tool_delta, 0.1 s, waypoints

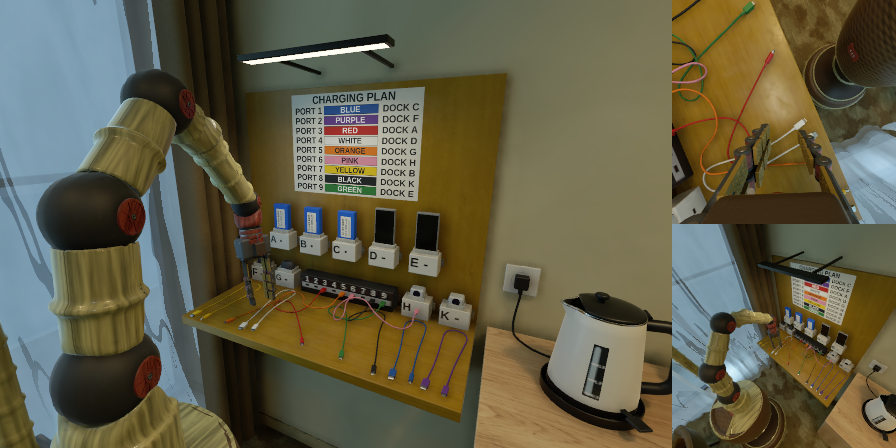R -225 460 889, 12 98 -13, -74 0 -68, 44. Base. Camera 552, 0 26 97, 100 0 0

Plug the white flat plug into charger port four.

R494518497497500517500 B500499500
